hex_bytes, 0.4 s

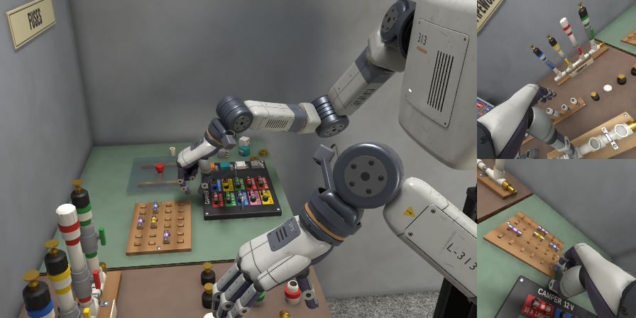R -113 571 947, 0 100 0, -100 0 -7, 8, tips 15 31 124, 16 63 125, 7 44 73, -9 40 64, -21 40 58. L 38 425 416, 0 100 -1, 99 0 12, 96, tips 15 12 123, 21 -106 124, 4 -106 125, -13 -107 122, -28 -104 102. Base. Camera 629, 0 46 89, 100 0 0

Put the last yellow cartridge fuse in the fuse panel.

AD1B9186F8277FB7A1EB080080080080080080080080080080080280C7FF7F3807800800800800800800000800800800800800800800800800800800800800800800800800800
